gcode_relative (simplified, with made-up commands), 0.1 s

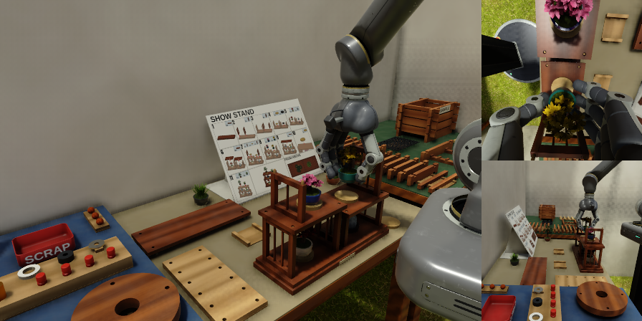R 362 -152 195, -1 0 -100, 98 -22 -1, 44, tips 0 -34 176, 30 28 178, 0 33 179, -30 28 178. Base. Camera 61 625 524, 60 -72 -35, -78 -63 -3

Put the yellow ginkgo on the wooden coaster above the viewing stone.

G91 G1 X0.0 Y0.0 Z-4.5 A0.0 B0.0 C0.0 S29.2
